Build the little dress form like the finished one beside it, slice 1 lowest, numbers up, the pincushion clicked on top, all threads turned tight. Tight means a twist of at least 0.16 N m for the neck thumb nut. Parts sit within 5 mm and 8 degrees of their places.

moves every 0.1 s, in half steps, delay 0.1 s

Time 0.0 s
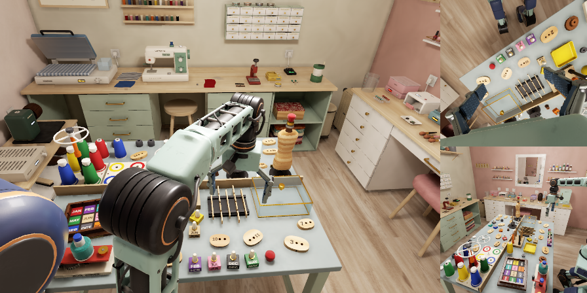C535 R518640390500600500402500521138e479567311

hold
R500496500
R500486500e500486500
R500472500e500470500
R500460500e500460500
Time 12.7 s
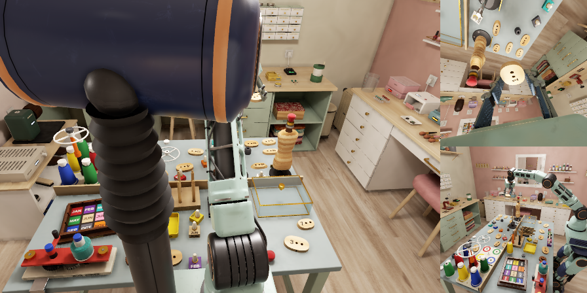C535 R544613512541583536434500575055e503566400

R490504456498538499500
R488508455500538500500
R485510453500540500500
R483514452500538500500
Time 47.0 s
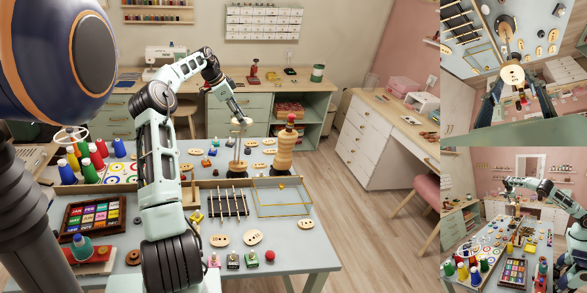C535 R527629488555583505491499600056e462573401

R500510500
R502504501
hold
R502502504
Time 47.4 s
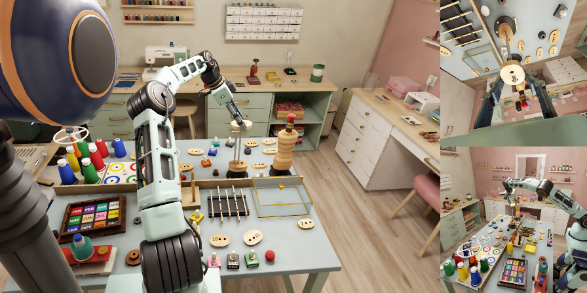C535 R527631488555583505491499600056e461574401

R502504504
hold
R503500502
R502502501
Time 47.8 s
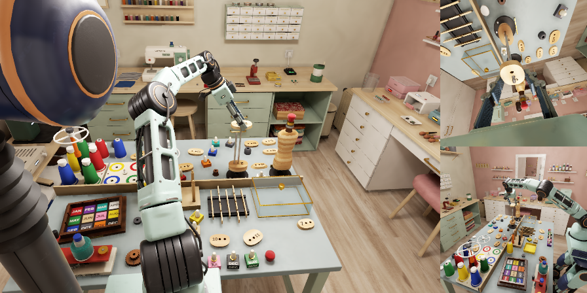C535 R527632489555583505491500600056e462574401

R500504500
hold
hold
hold
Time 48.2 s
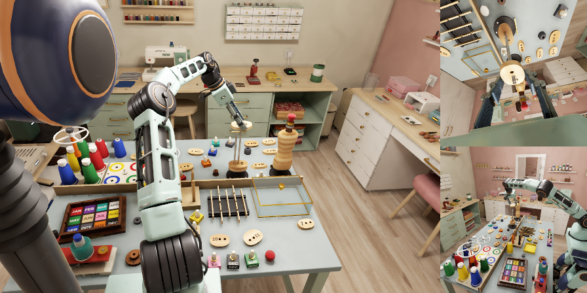C535 R527632489555583505491499600056e461574401

R500520500
R500538500
R500542500498500499500
R500534500
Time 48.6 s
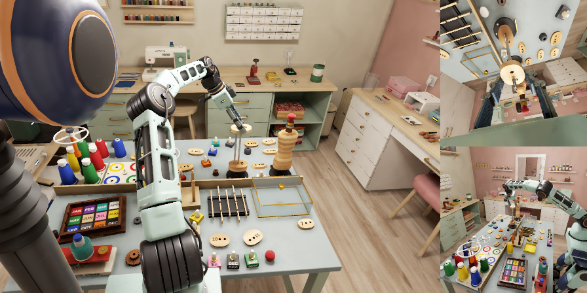C535 R527638489555583505491499600056e460575402

R500544500
R500560500
R500580500
R501594498
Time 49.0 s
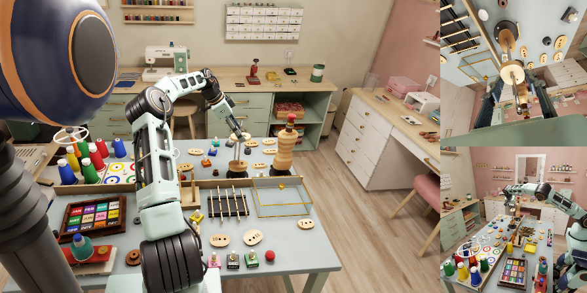C535 R527649489555583505491500600056e459578403

R501602498
R500602500e486548519
R500590500
R500578500
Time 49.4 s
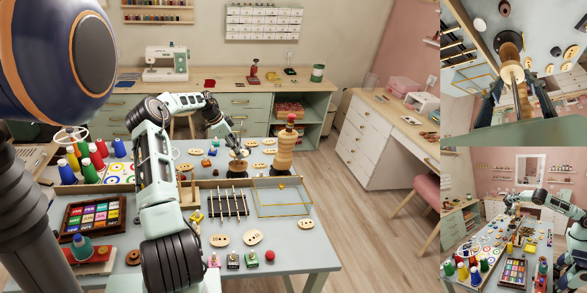C535 R527671489555583505491500600056e456587407

R500552500
R500530500
hold
hold
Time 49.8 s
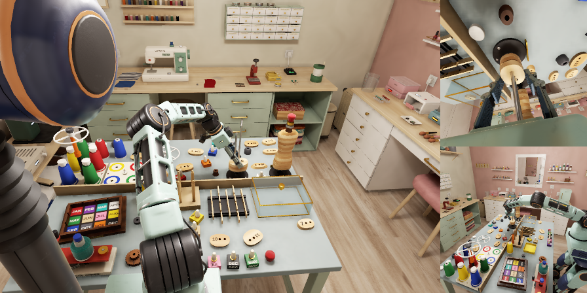C535 R527681489555583505491500600056e455593409

R500500500
hold
R500500500500500500511
hold
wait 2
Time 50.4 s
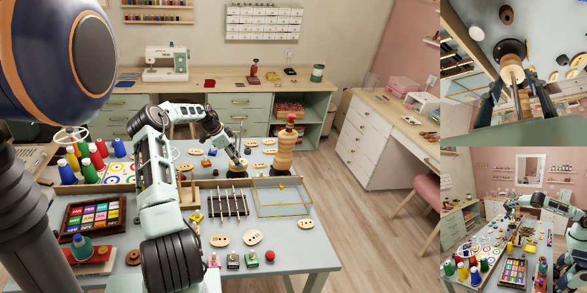C535 R527681488555583505491500600063e455593409

R497496501
R486478500
R468462499
R439466504501498498500
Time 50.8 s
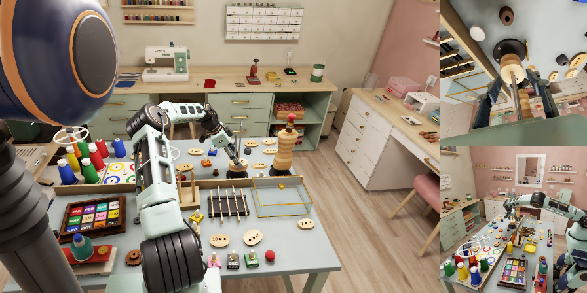C535 R526679489555583505491500600067e455592409

R414482513500496496500
R401506519499494494500
R404522523500492496500
R401530523500490496500
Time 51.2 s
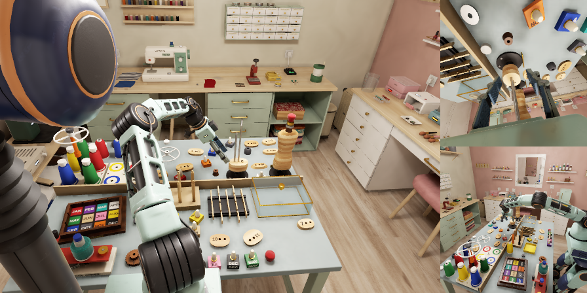C535 R509675491557582507488500599067e446592405

R404530523500492496500
R399530522500492496500
R401530523501492494500
R401530523501490494500
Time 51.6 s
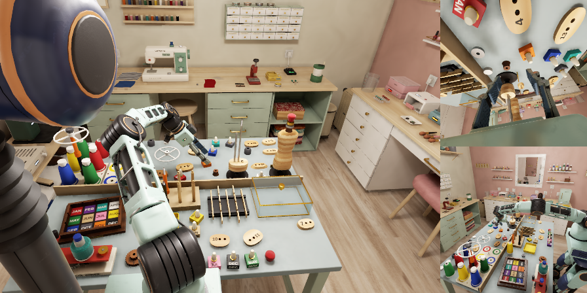C535 R487681496559580511482500598067e438600404

R408528523502490497500
R425524519501494498500
R448516512501496498500
R474510507
